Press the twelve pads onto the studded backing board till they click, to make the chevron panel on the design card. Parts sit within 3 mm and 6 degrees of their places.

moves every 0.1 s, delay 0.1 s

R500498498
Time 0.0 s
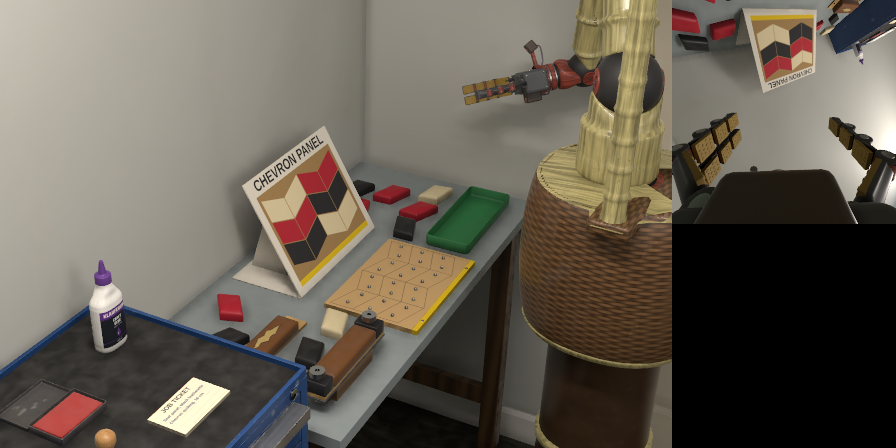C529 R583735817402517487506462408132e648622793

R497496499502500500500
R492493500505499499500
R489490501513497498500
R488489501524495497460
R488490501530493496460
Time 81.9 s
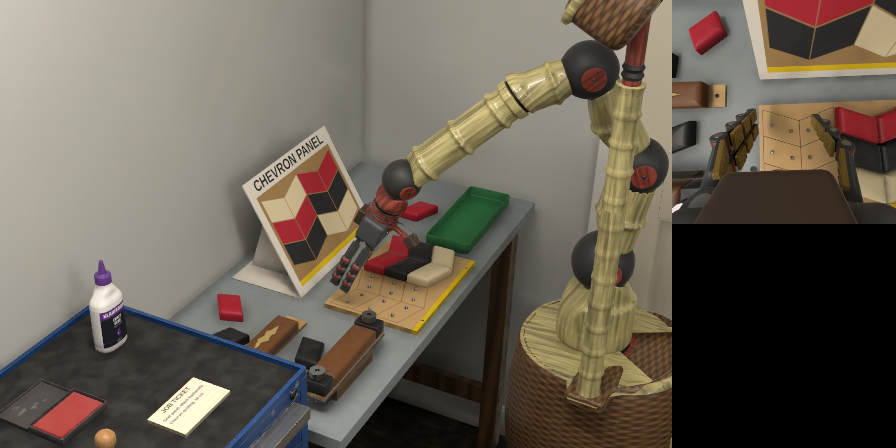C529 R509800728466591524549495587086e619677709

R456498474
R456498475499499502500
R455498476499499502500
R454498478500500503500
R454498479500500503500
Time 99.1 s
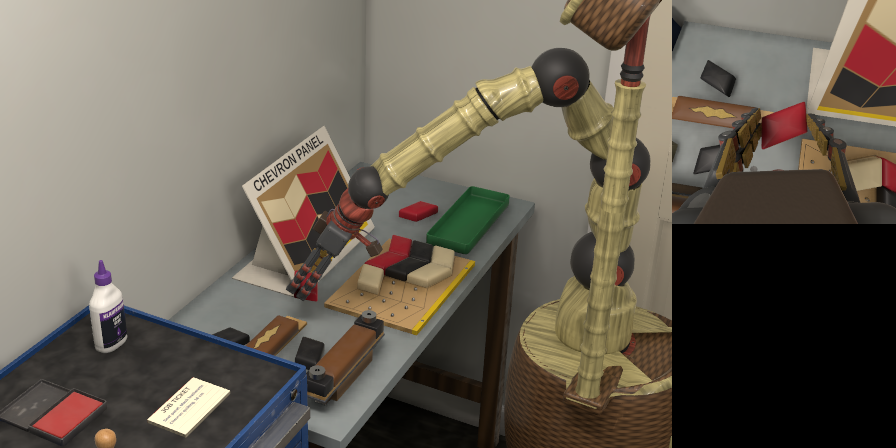C529 R491796718455587520532494595073e609679707

R547499521502506498500
R547499521502506499500e531493503
R547500521502505499500e531494502
R546501521502505499500e532496502
R546503521502505498500e530500501
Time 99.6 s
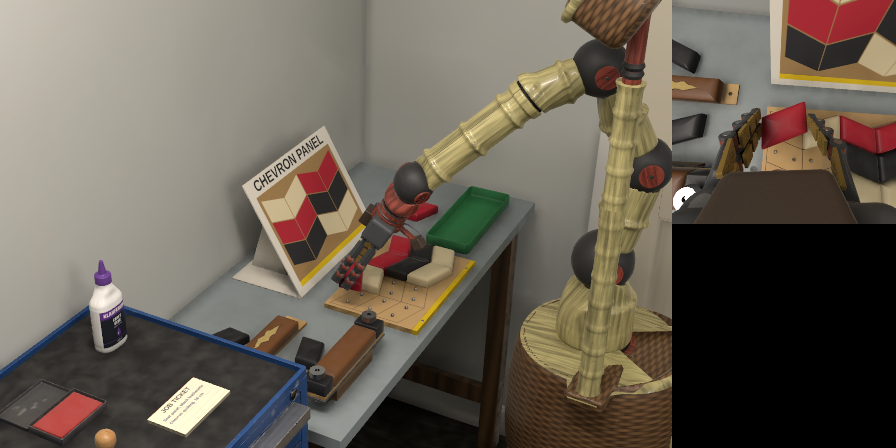C529 R517797729458587528541491591073e632675709

R542504519502506499500e527500500
R537506517502505499500
R528508512502504499500
R520508509502503499500
R512506506501502499500
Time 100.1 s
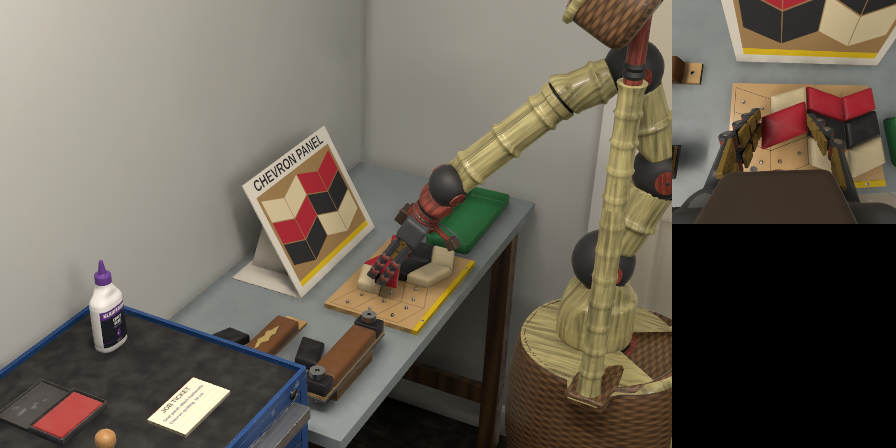C529 R533800736461586533547488587073e643676708

R508503503
R505502501500501500500
R502502501
R501502500
R501501500
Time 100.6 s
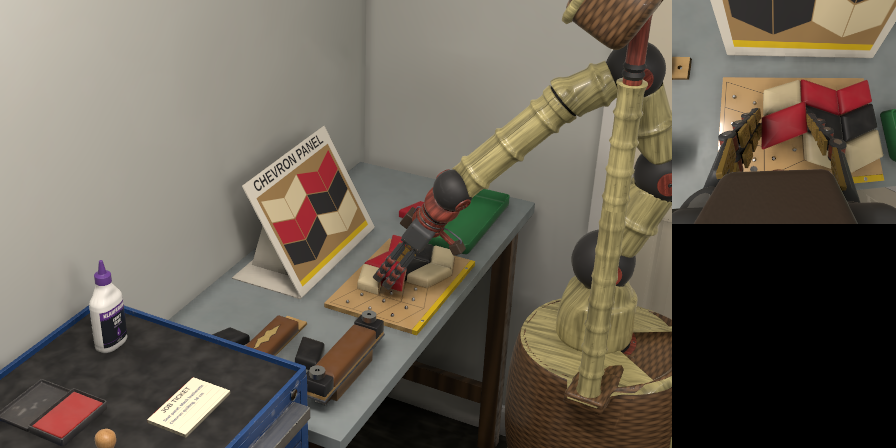C529 R536803737462586534549487586073e644676708

R501500500
hold
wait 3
R501499501500499500500
R500501501
R500506501500499500500
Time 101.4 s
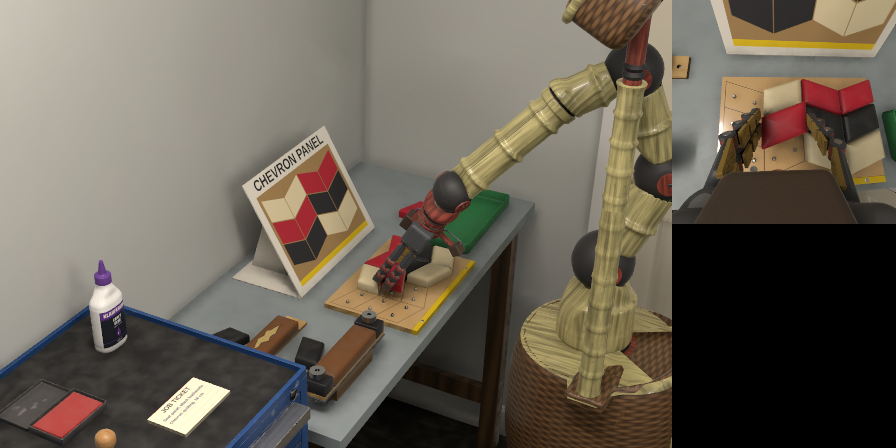C529 R536803737462586534548487587073e643677708

R501510500
R502510500
R501506500500500500510
R501502500500500500508
hold
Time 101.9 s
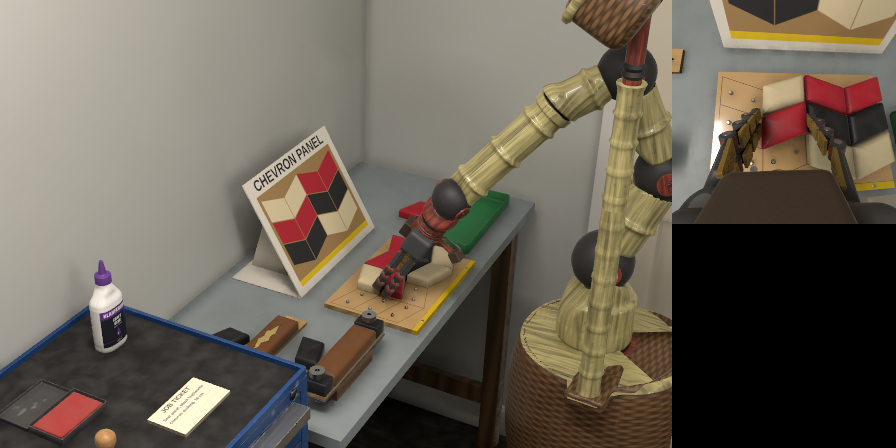C529 R535808737462586534548487587073e639678708

hold
hold
hold
hold
hold
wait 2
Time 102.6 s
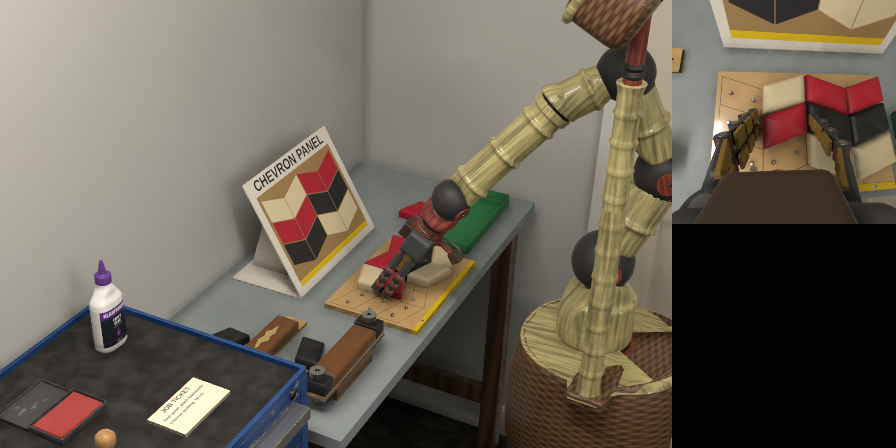C529 R535808737462586534548487587081e640678708

hold
R501500500
hold
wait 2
R501488502498500499500
R502479504495501497500
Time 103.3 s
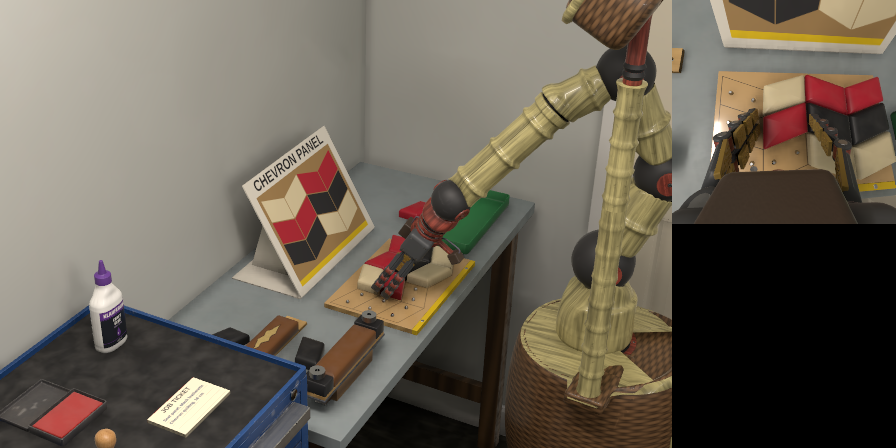C529 R535808737463586534547487587081e639678709

R503480514493501497500
R506490525493501497500
R507499530494501497500
R507505527496501498500
R505511517
